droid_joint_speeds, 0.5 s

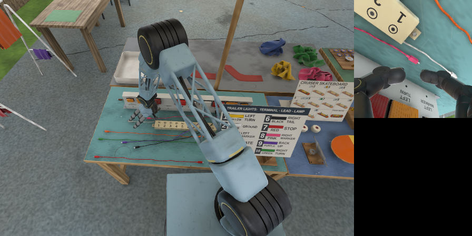R joints -30 60 2 99 -24 7 -67, 678 376 938, 22 11 -97, -52 85 -2, 23, tips 0 -24 158, 30 123 158, 0 22 160, -30 125 157. Torso joints 769. Base. Head -2 57. Camera 11 201 1908, 55 -2 -83, -3 -100 0

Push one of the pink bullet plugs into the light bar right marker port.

[0.44, 0.08, 0.39, -0.08, 0.11, 0.08, -1.08, 0.85, 0.000, 0.000, 0.000, 0.000, 0.002, -0.002, 0.000, 0.000, 0.000, 0.000, 0.000, 0.000, 0.001, 0.000, 0.000, 0.000, 0.00, 0.00]
